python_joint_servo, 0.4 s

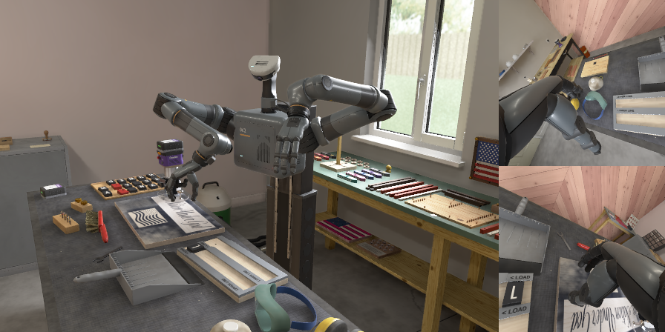R joints 104 37 -92 117 76 -100 142, 502 14 174, 2 -1 -100, 73 -68 2, 53, tips 17 12 123, 27 81 124, 6 81 124, -13 40 66. L joints 69 133 -52 115 -77 70 -145, 427 413 358, 0 0 -100, -90 -43 0, 96, tips 17 13 122, 29 -106 123, 6 -107 125, -18 -107 121. Torso joints 703. Base. Camera 1334 1165 674, -68 -68 -27, -71 71 1
right.servo_j([1.809, 0.650, -1.601, 2.044, 1.333, -1.740, 2.482])
right.gripper.move(0.053)
right.move_thumb(0.017, 0.012, 0.123)
right.move_index(0.027, 0.081, 0.124)
right.move_middle(0.006, 0.081, 0.124)
right.move_ring(-0.013, 0.040, 0.066)
left.servo_j([1.199, 2.327, -0.902, 2.014, -1.339, 1.220, -2.525])
left.gripper.move(0.096)
left.move_thumb(0.017, 0.013, 0.122)
left.move_index(0.029, -0.106, 0.123)
left.move_middle(0.006, -0.107, 0.125)
left.move_ring(-0.018, -0.107, 0.121)
torso.move(0.703)
base.move(0.000, 0.000, 0.000)

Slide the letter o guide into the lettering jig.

right.servo_j([1.926, 0.971, -1.685, 2.238, 1.553, -1.784, 2.661])
right.move_thumb(0.017, 0.012, 0.124)
right.move_index(0.026, 0.081, 0.124)
right.move_middle(0.006, 0.080, 0.124)
left.servo_j([1.197, 2.323, -0.899, 2.014, -1.342, 1.223, -2.522])
